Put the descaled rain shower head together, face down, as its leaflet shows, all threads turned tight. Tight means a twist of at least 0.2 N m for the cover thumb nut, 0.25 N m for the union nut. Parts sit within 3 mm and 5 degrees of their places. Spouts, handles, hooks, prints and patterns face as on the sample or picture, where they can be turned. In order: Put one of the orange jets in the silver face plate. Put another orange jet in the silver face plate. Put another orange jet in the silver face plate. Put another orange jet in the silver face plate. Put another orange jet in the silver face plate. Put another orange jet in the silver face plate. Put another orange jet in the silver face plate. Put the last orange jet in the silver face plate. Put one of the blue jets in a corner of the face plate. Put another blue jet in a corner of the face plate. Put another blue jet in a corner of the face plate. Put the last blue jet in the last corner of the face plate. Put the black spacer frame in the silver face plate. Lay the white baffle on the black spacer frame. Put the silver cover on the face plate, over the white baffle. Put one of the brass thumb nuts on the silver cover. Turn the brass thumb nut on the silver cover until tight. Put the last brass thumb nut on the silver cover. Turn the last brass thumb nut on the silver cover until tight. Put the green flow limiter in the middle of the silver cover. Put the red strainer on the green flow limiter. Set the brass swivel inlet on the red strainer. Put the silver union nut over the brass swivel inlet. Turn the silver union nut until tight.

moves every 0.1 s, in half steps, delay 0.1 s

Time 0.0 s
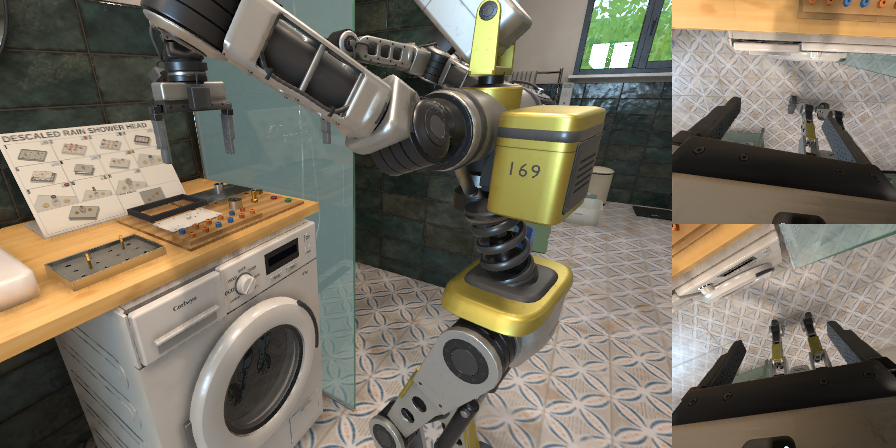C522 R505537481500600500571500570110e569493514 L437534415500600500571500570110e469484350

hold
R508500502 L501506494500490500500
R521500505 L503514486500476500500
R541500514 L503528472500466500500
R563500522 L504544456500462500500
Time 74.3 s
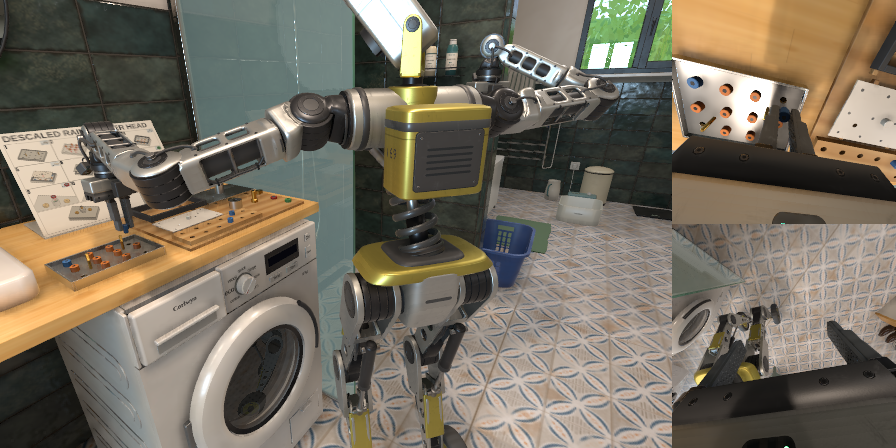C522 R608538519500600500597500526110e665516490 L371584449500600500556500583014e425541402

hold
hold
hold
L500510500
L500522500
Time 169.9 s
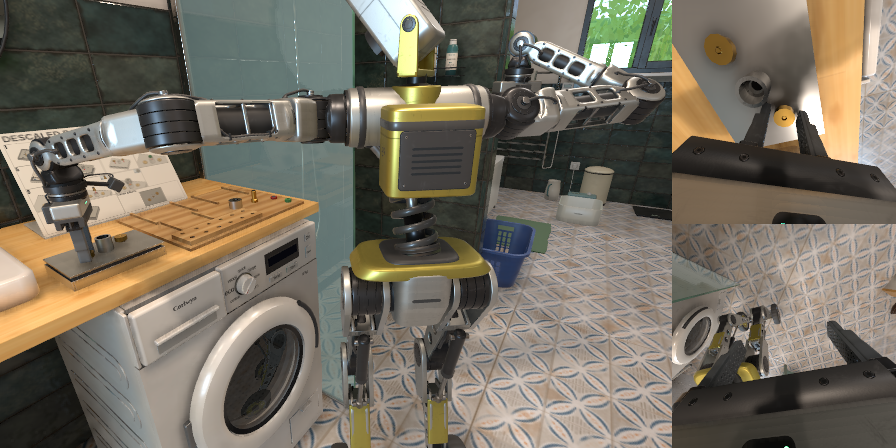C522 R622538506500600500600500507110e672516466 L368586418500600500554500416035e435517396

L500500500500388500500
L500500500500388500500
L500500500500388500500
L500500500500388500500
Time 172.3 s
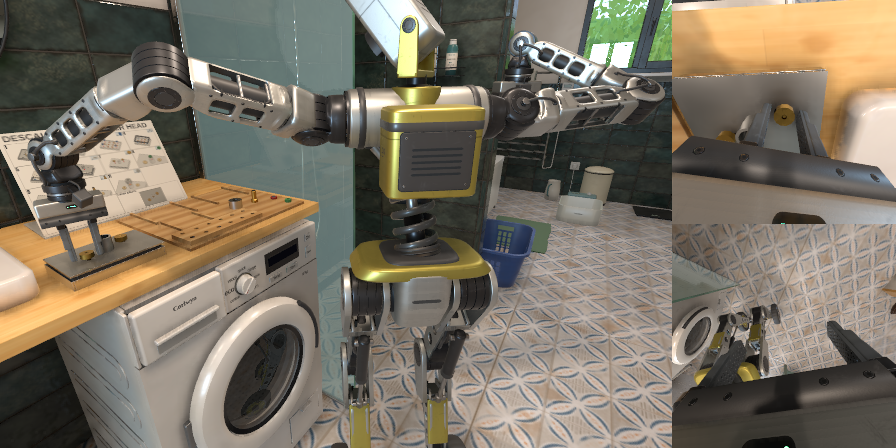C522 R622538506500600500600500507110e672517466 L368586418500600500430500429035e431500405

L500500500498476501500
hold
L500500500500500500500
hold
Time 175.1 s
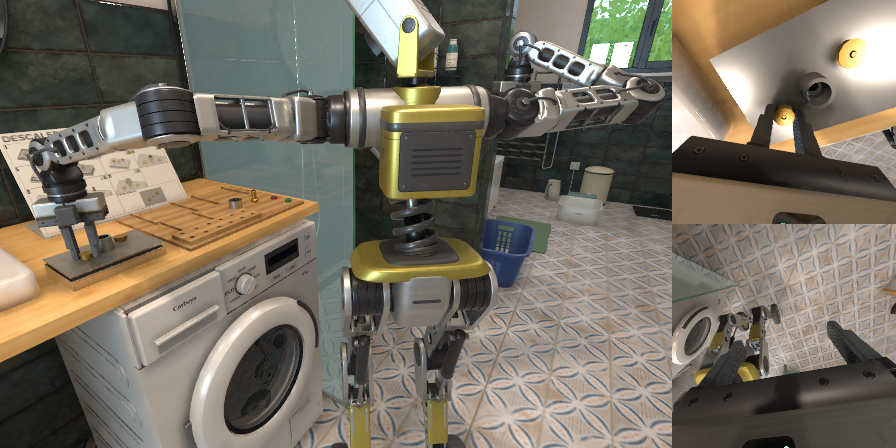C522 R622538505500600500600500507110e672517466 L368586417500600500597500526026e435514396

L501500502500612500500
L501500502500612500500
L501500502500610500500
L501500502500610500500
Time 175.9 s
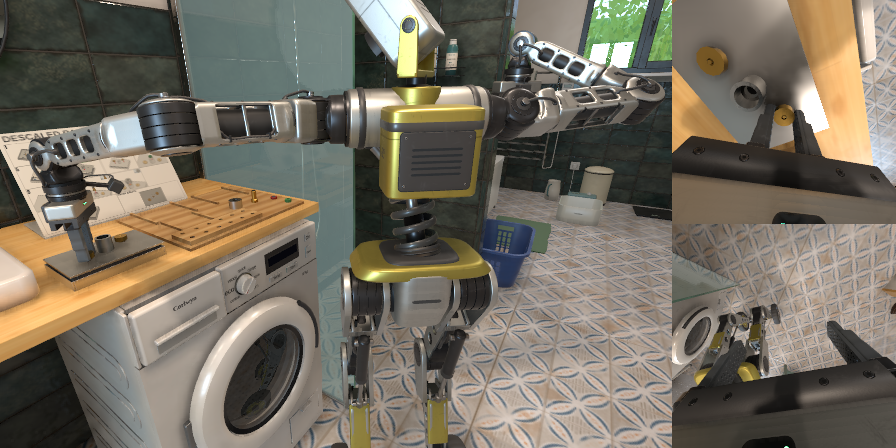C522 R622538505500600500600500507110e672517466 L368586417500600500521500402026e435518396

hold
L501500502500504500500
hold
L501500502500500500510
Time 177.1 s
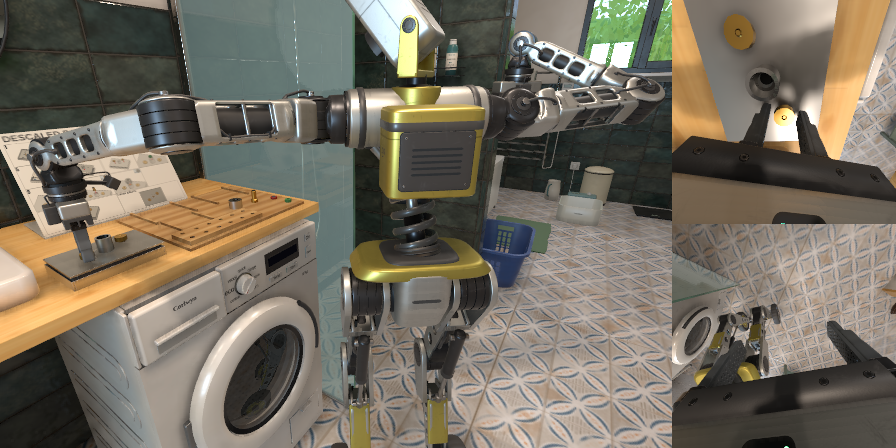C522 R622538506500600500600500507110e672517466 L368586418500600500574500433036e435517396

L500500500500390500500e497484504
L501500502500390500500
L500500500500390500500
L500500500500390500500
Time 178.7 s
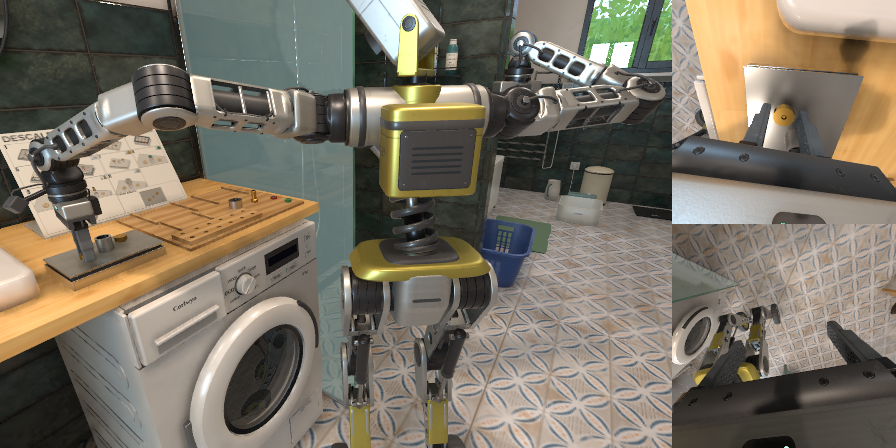C522 R622538506500600500600500507110e672516466 L368586418500600500421500561036e433507399

L500500500500390500500
L500500500500390500500e495476516
L500500500500390500500
L500498500500398500500
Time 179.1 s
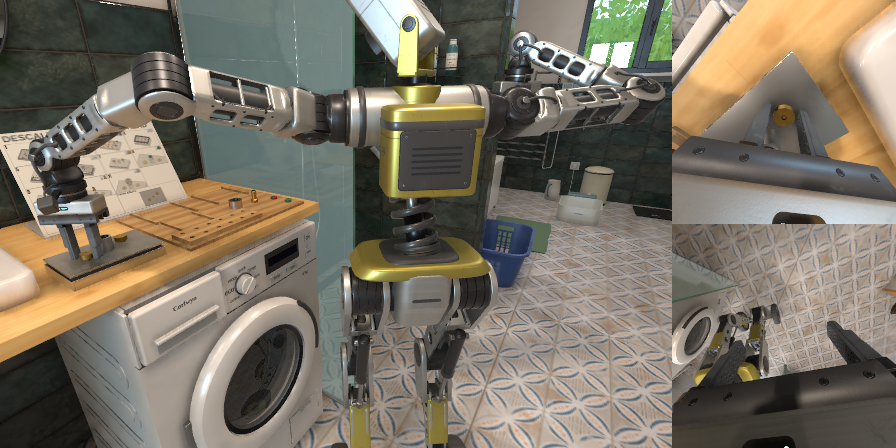C522 R622538506500600500600500507110e672516466 L368586418500600500403500475036e432502403

L500498500500434500500
L500500500
hold
hold
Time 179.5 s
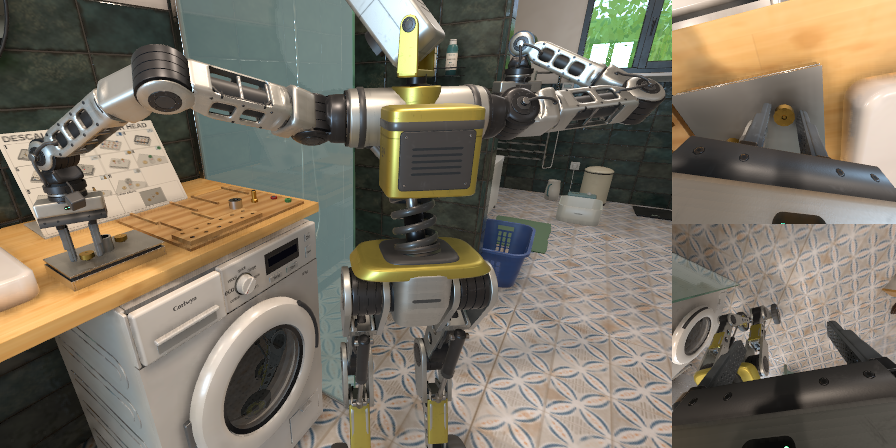C522 R622538506500600500600500507110e672516466 L368586418500600500414500448036e432501404

L500500500500502500464
L500500500500510500500
L500500500500546500500
L500500500500584500500
L500500500500604500500
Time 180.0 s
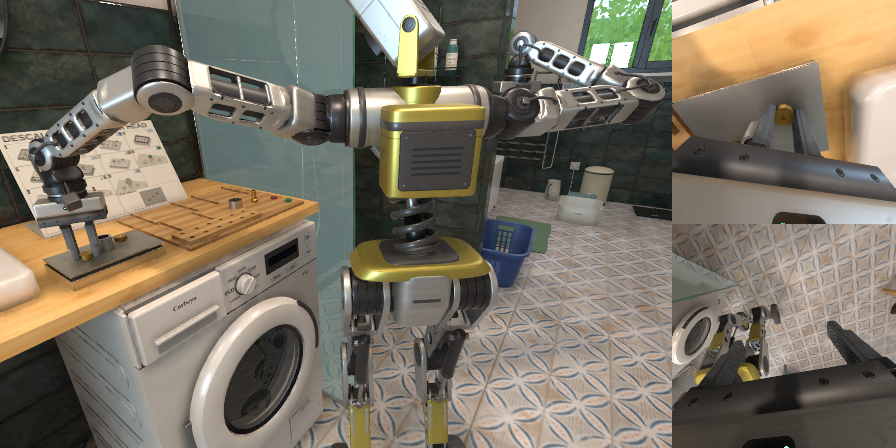C522 R622538506500600500600500507110e672516466 L368586417500600500408500461024e432501403

L500500500500610500500
L500500500500610500500
L500500500500610500500
L500500500500610500500
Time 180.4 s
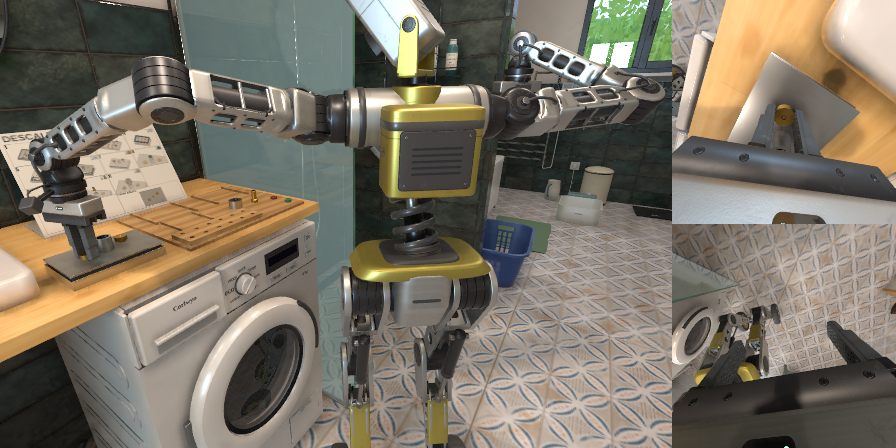C522 R622538506500600500600500507110e672516466 L368586417500600500411500546024e433506400

L500500500500612500500
L500500500500612500500
L500500500500610500500
L500500500500610500500
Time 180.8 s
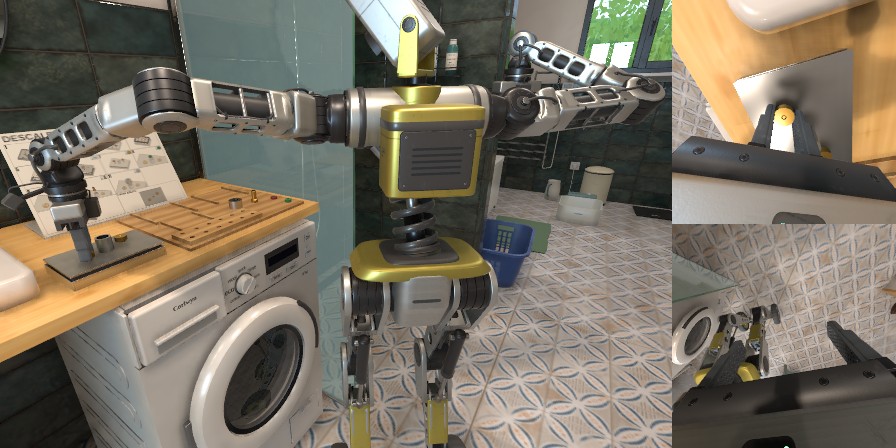C522 R622538506500600500600500507110e672516466 L368586417500600500463500593024e434509399

L500500500500610500500
L500500500500610500500
L500500500500610500500
L500500500500612500500
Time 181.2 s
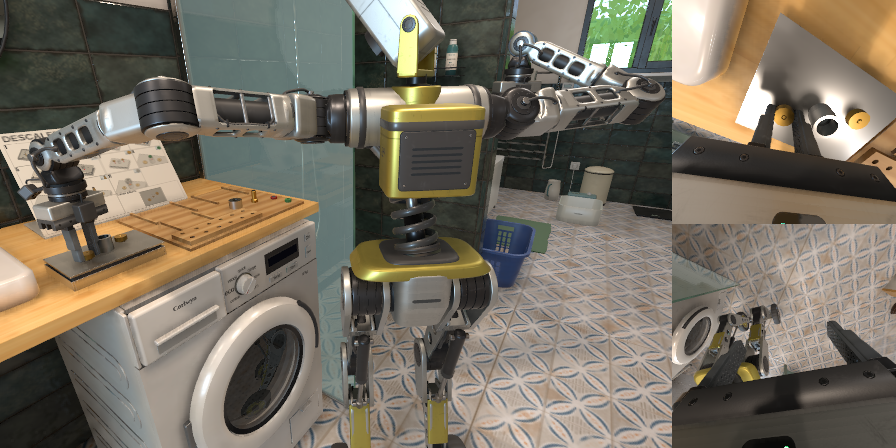C522 R622538506500600500600500507110e672516466 L368586417500600500551500586024e434513397

L500500500500612500500
L500500500500610500500
L500500500500610500500
L500500500500610500500
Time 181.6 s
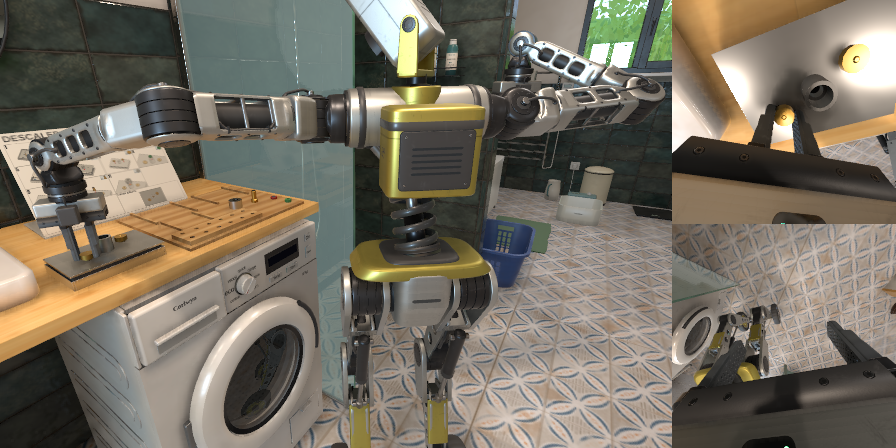C522 R622538506500600500600500507110e672516466 L368586417500600500597500523024e435515396

L500500500500610500500
L500500500500612500500
L500500500500612500500
L500500500500610500500
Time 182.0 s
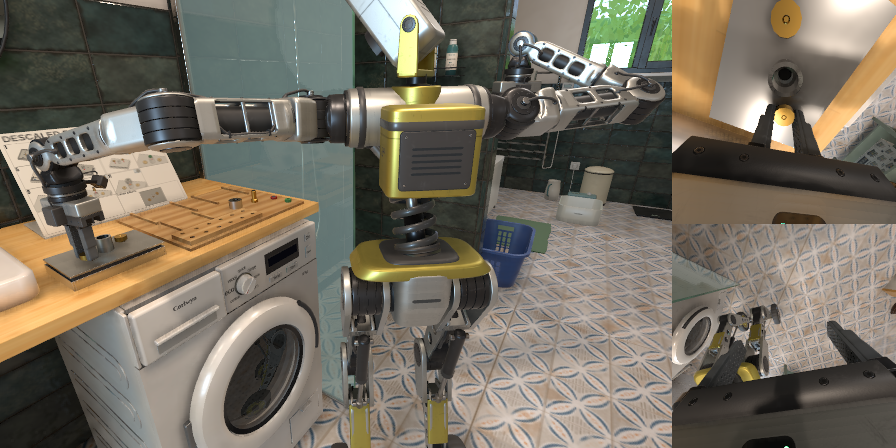C522 R622538506500600500600500507110e672516466 L368586417500600500583500445024e435517396

L500500500500610500500
L500500500500610500500
L500500500500604500500
L500500500500566500500
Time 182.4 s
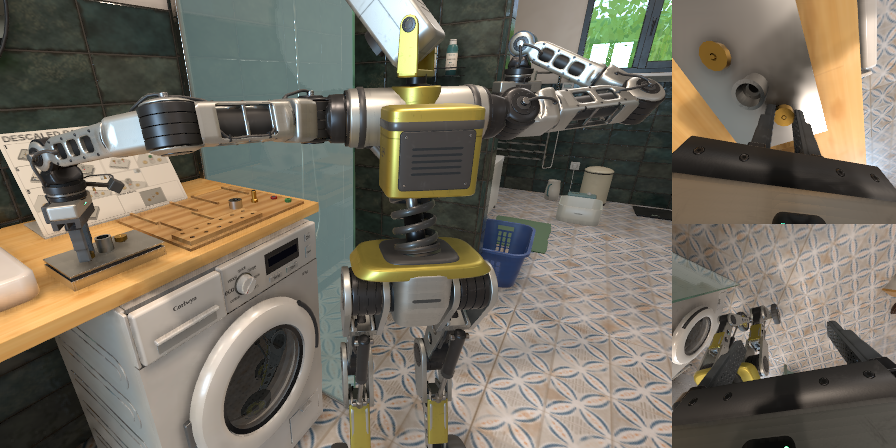C522 R622538506500600500600500507110e672516466 L368586417500600500518500402024e435518396

L500500500500526500500
hold
hold
L500500500500498500511
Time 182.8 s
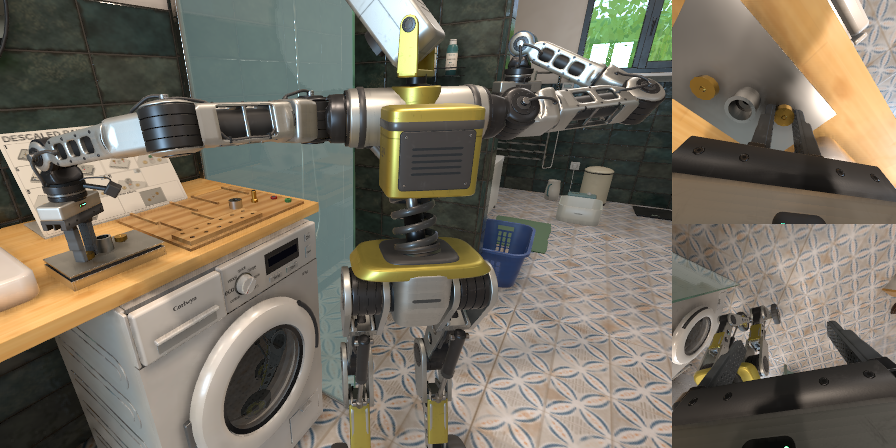C522 R622538506500600500600500507110e672516466 L368586417500600500498500400024e435519396

L500500500500490500500
L500500500500454500500
L500500500500416500500
L501500502500396500500
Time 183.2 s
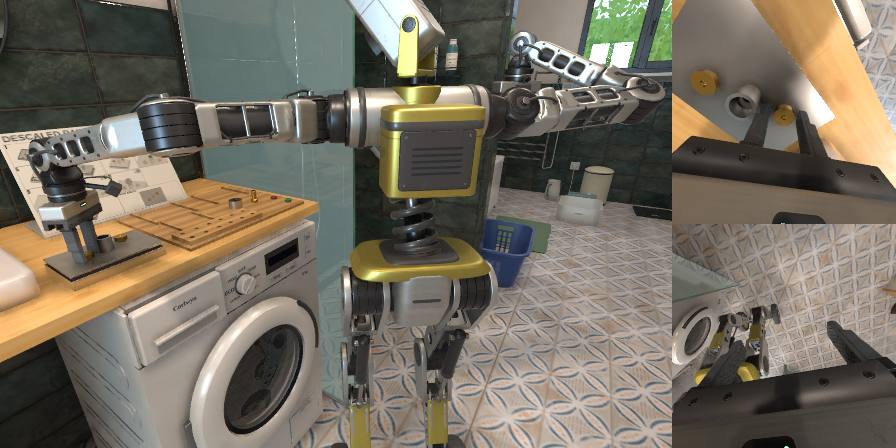C522 R622538506500600500600500507110e672516466 L368586417500600500520500402035e435518396

L501500502500392500500
L500500500500390500500
L500500500500390500500
L500500500500390500500
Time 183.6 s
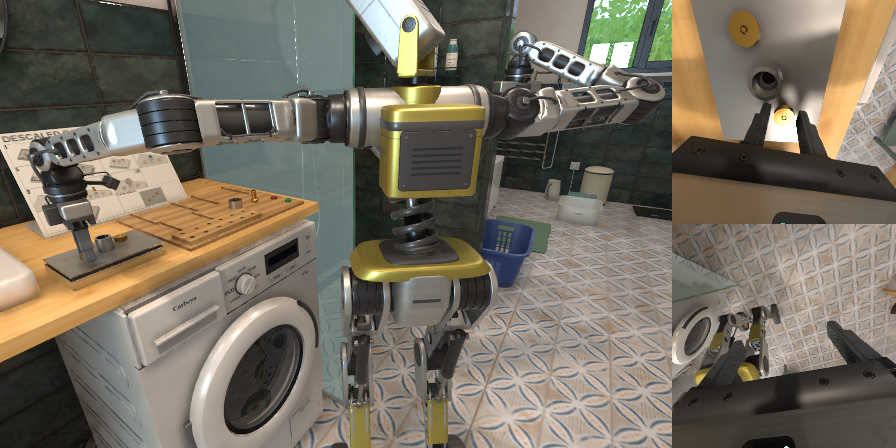C522 R622538506500600500600500507110e672516466 L368586418500600500578500438035e435517396

L500500500500390500500
L500500500500390500500
L500500500500390500500
L500500500500390500500
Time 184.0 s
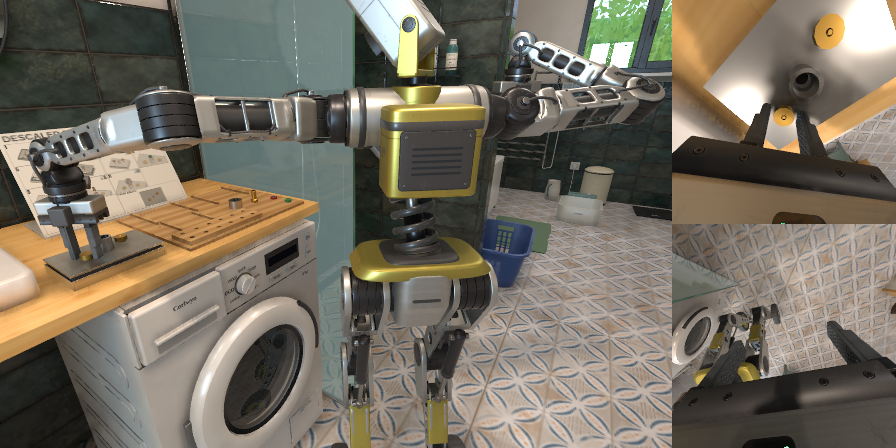C522 R622538506500600500600500507110e672516466 L368586417500600500597500523035e435515396

L500500500500390500500
L500500500500390500500e496482506
L500500500500390500500
L500500500500390500500
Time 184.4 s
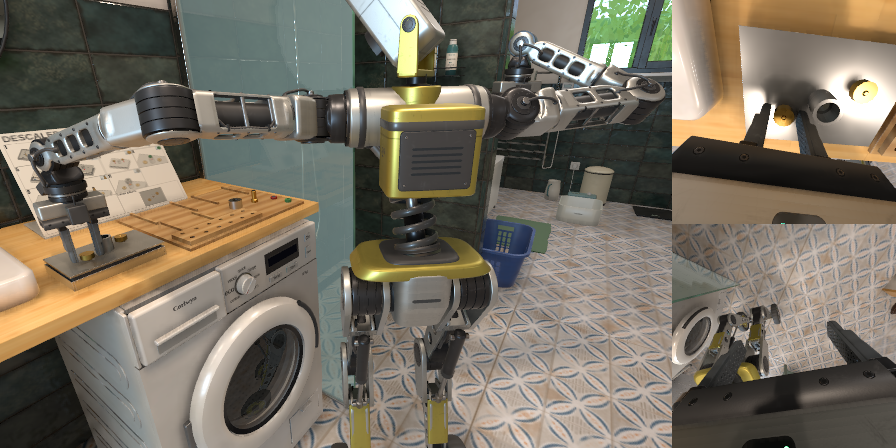C522 R622538506500600500600500507110e672516466 L368586418500600500559500581035e434513397

L500500500502390499500
L500500500502392499500
L500500500500392500500
L500500500500390500500
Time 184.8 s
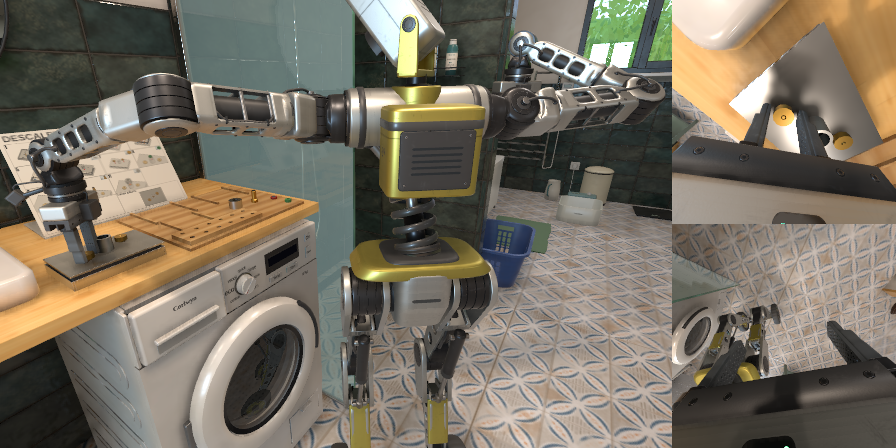C522 R622538506500600500600500507110e672516466 L368586418500600500483500598035e434510398

L500500500500390500500
L500500500500390500500
L500500500500390500500
L501500502500390500500
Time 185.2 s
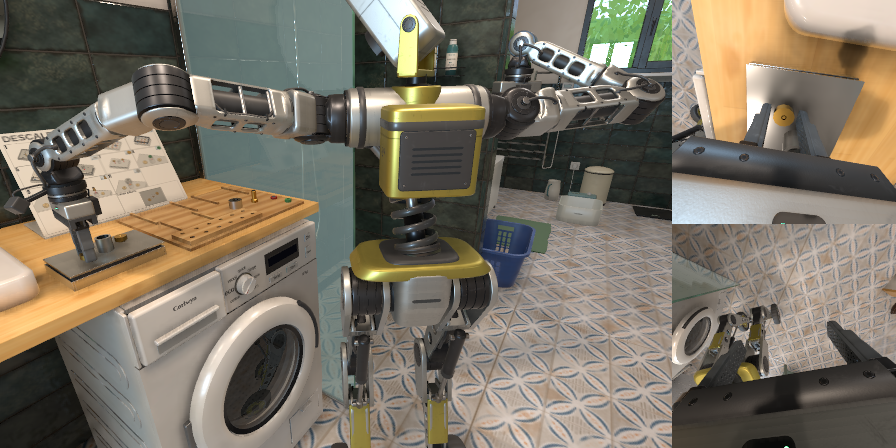C522 R622538506500600500600500507110e672516466 L368586417500600500417500556035e433507400

L500500500500390500500
L500500500500390500500
L500498500500398500500
L500498500500436500500
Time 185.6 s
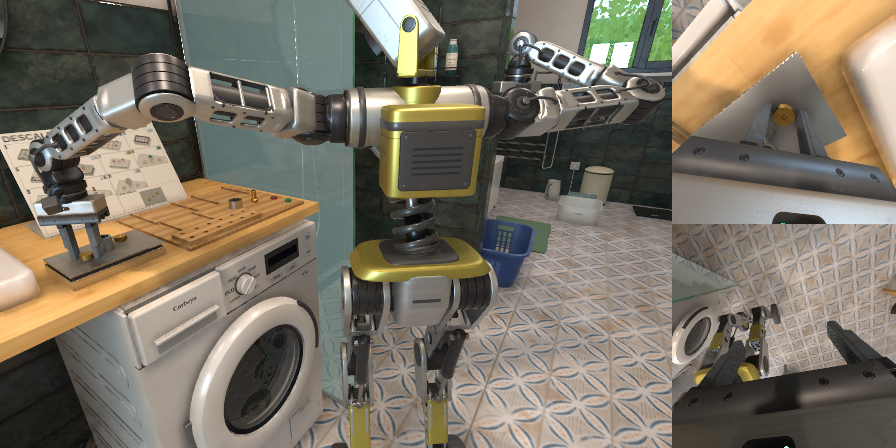C522 R622538506500600500600500507110e672516466 L368586418500600500402500478035e432503402

L500500500500476500500
hold
hold
L500500500500502500465
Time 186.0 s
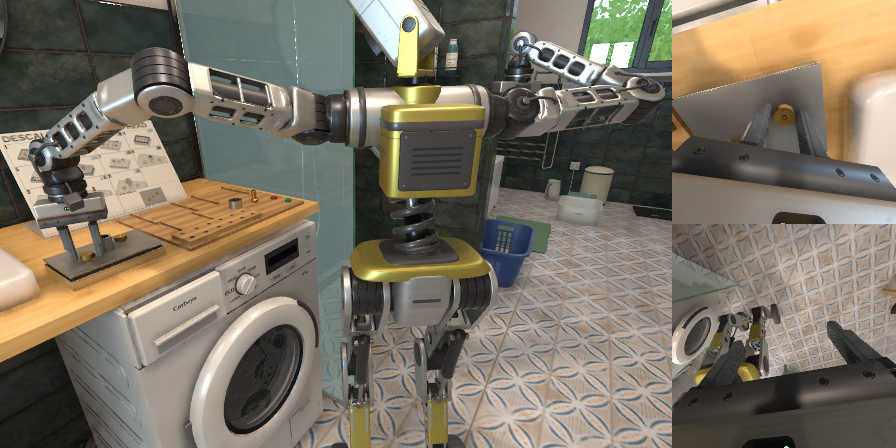C522 R622538506500600500600500507110e672516466 L368586418500600500413500451035e432502403

L500500500500510500500
L500500500500546500500
L500500500500584500500
L500500500500604500500
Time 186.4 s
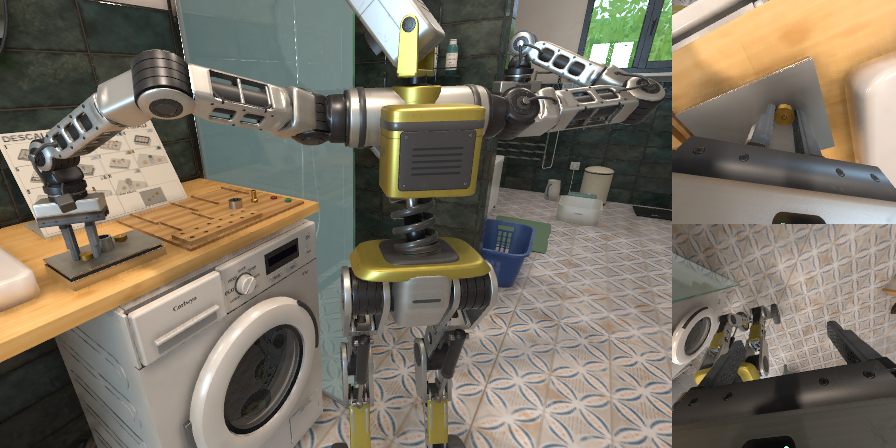C522 R622538506500600500600500507110e672516466 L368586418500600500402500481025e432503402

L500500500500608500500
L500500500500610500500
L500500500500610500500
L500500500500610500500
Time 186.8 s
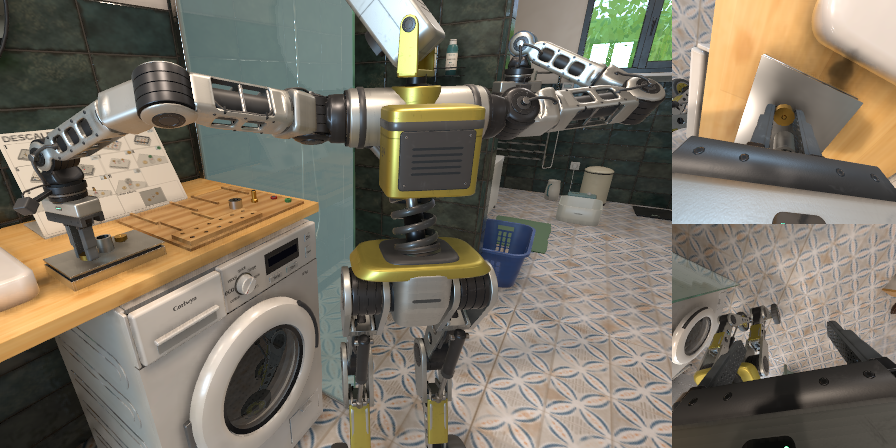C522 R622538506500600500600500507110e672516466 L368586418500600500418500558025e433507399

L500500500500610500500
L500500500500610500500
L500500500500610500500
L500500500500610500500
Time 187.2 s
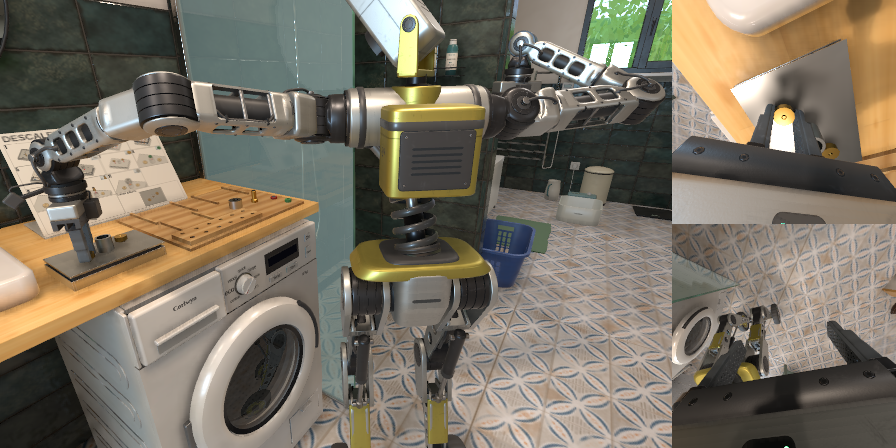C522 R622538506500600500600500507110e672516466 L368586417500600500475500597025e434510398

L500500500500610500500
L500500500500610500500
L500500500500610500500
L500500500500612500500
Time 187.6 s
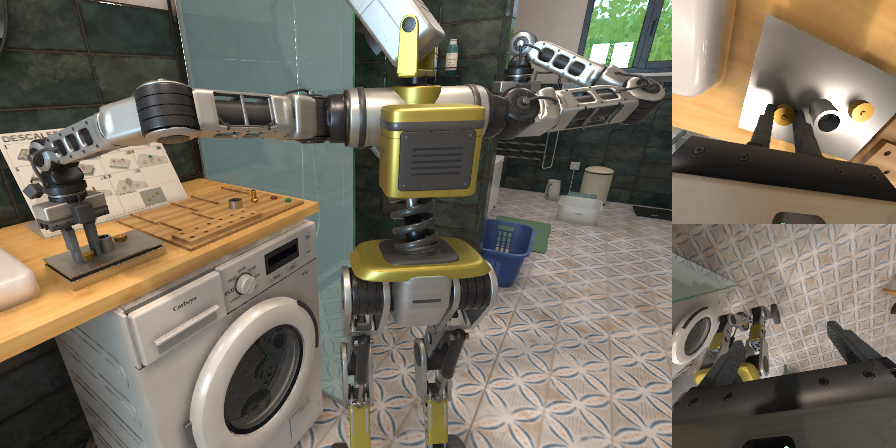C522 R622538506500600500600500507110e672516466 L368586417500600500553500585025e434513397

L500500500500612500500
L501500502500610500500
L501500502500610500500
L501500502500610500500
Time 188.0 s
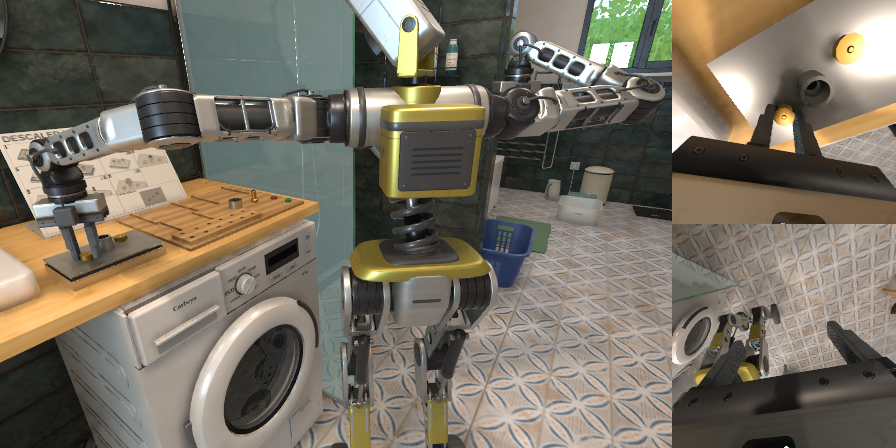C522 R622538505500600500600500507110e672516466 L368586417500600500598500520025e435515396

L501500502500610500500
L501500502500610500500
L501500502500610500500
L501500502500610500500
